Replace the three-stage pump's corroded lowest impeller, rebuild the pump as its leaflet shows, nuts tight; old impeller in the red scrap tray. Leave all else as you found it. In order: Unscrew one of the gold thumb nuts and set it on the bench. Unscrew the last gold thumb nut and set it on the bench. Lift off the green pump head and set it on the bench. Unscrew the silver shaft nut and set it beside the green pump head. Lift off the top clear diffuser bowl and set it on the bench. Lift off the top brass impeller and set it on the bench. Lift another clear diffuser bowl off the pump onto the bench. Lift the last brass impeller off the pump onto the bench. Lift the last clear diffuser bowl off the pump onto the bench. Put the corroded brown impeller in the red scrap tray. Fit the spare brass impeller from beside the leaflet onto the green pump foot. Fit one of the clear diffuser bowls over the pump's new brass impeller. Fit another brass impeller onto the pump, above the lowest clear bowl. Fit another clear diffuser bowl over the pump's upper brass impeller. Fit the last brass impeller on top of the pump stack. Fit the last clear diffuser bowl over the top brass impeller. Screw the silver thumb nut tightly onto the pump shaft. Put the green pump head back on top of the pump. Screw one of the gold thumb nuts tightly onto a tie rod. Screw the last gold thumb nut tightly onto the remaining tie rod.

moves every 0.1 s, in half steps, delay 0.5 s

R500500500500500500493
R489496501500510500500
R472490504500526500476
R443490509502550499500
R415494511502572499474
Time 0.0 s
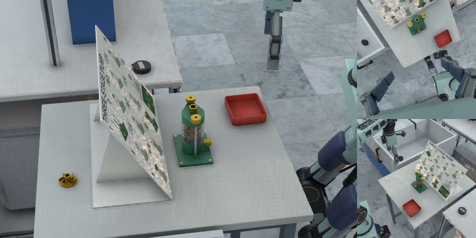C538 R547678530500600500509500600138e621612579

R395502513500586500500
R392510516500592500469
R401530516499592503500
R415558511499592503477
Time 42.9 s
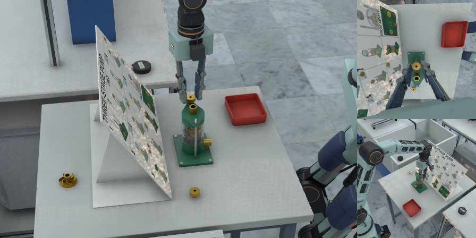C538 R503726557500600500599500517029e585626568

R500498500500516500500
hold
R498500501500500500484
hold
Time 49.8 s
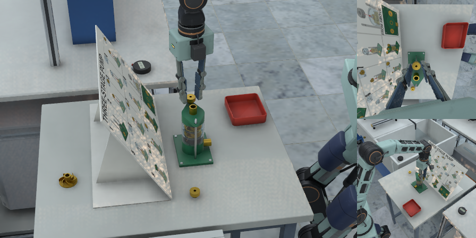C538 R503726556500600500592500538030e585626569

hold
hold
hold
hold
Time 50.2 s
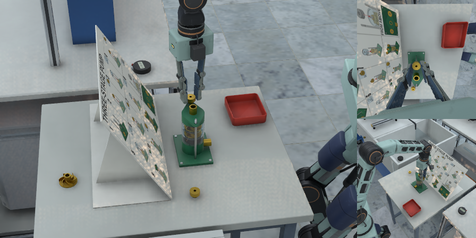C538 R503726556500600500592500538025e585626569

R500500500500462500500
R500500500500424500500
R500500500500406500500
R498500501500400500500
R498500501499396498500
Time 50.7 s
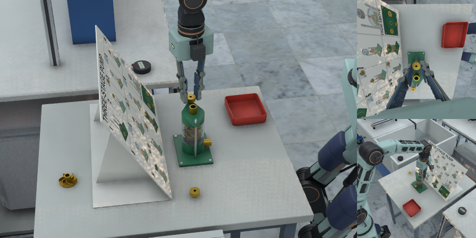C538 R503726556500600500592500538025e585626569

R498500501499398498500
R499500498498398501500
R499500498498398501500
R499500498498396501500
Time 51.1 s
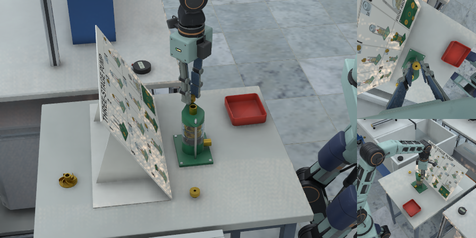C538 R503726557500600500549500587025e585626573

R499498498497396499500
R498498497499396498500
R498498497498396501500
R498498497497396499500
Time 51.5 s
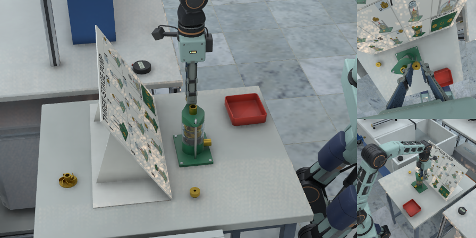C538 R503726557500600500474500596025e584626577

R500498496497396499500
R500498496497396499500
R500498496497396499500
R500498496499398498500
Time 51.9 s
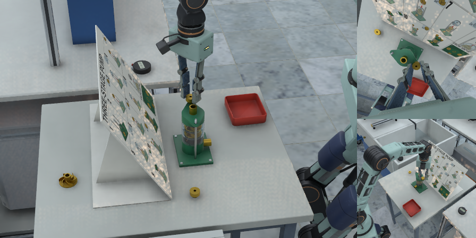C538 R503726557500600501413499549025e583626581

R502498495499398498500
R502498495499396498500
R503498496499396498500
R501498497497404499500
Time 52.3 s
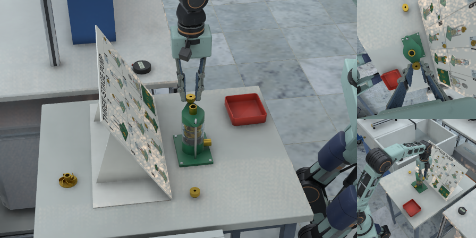C538 R503726557500600500404500473025e581627586

R503498496497418499500
R503496496499452498500
R501494497
hold
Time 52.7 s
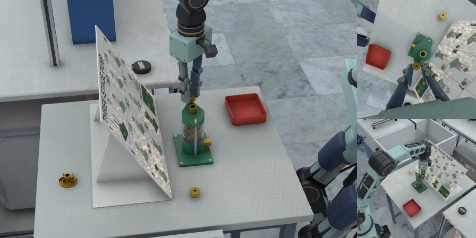C538 R503725557500600501451501413025e580628590

hold
hold
R502484499
R501470502500508500500
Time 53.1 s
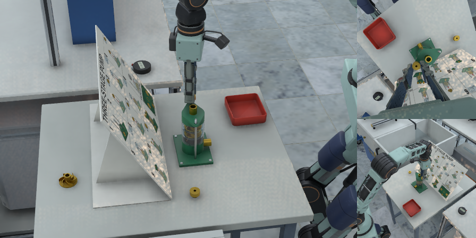C538 R503725557500600500488500401025e579629593

R495468524500532500500
R484474550500560500500
R478486572500578500500
R476496580500588500500
R478516579500592500500
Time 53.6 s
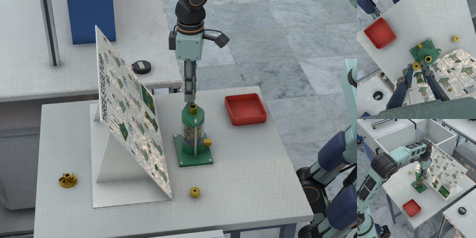C538 R503722557500600500487500401025e580628593

R479538573503594501500
R482560558503594501500
R487576539500592500500
R492586527500594500500
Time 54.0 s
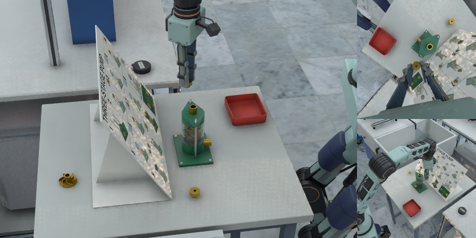C538 R499718568500600500443500418025e581627595

R496586518503592501500
R497584511503592501500
R498582505501586502500
R499572503501570502500
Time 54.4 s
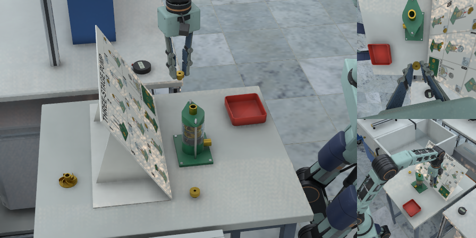C538 R495728583500600500403500476025e577631596

R501556502500552500500
R500536500500526500500
R500522500500508500500
R502510499
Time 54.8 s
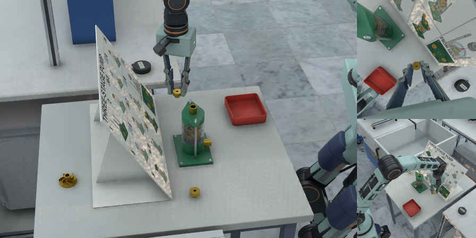C538 R494747586500600500410500544025e571636592

R500504500500500500510
R500502500500500500508
hold
hold
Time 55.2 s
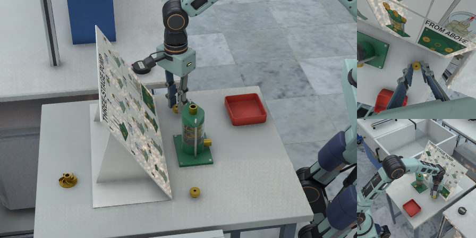C538 R494758587500600500429500570025e567639591

hold
hold
R500482500500510500500
R500458500500524500500
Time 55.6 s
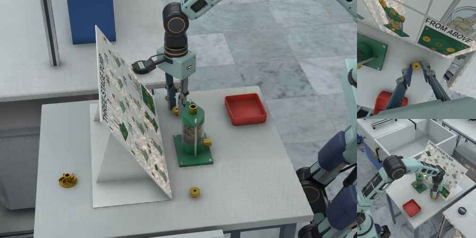C538 R494759587500600500429500570033e567639591

R501428497500552500500
R502406495500578500500
R504394486500590500500
R506394478502596499500
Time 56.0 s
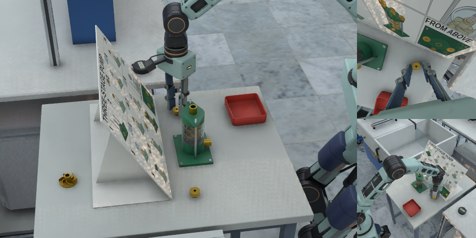C538 R494757587500600500431500573033e567639591

R509400463502598499500
R513412445499596498500
R518434426499596498500
R524458407502596499500
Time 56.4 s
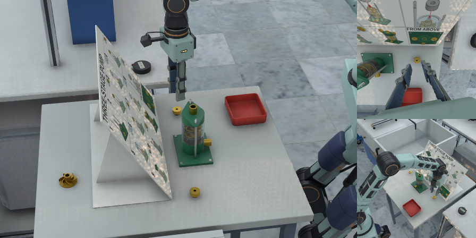C538 R495738585499600500476500597033e575632586

R525484397502596499500
R527502396500596500500
R524516411500584500500e513506449
R519526428499572498500e507508455
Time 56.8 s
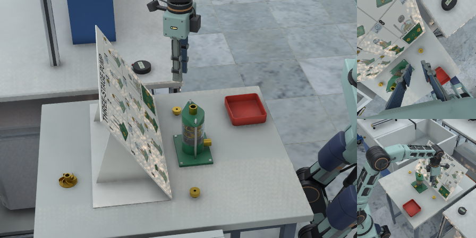C538 R498719574500600499548501588033e583626578

R511538457499546498500
R503544485500522500500
R502536499500508500500
R502522499498502501475
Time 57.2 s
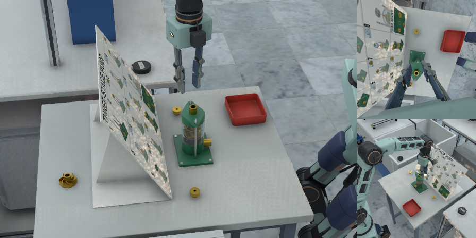C538 R503718552499600500593500536033e587626567

R500510500
R500504500
hold
hold
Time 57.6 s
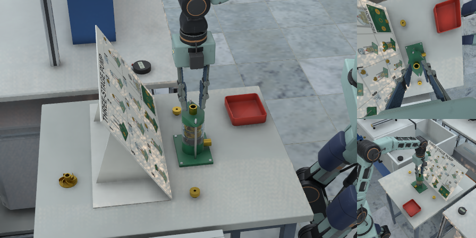C538 R505726546500600500599500514033e586628562

hold
hold
hold
R500484500
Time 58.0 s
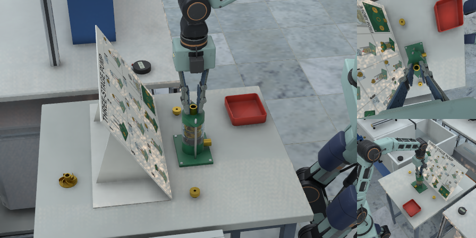C538 R505728546500600500599500514019e586628562

R502466499
R503446498
R511442491
R536452475502500499500
R566470459
